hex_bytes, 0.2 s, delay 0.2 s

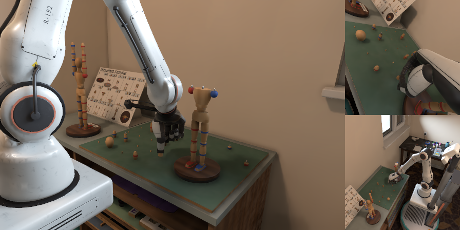R -25 388 830, 0 100 1, 11 -1 99, 0, tips 25 56 154, 26 76 156, 9 61 101, -14 57 90, -30 57 81. Base. Camera 435, 1 29 96, 100 -4 0

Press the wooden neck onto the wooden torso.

7FD7F57F2800800800FFF8007F380D80080C80E8018077E580180C7DF7F87FF7E1800800800
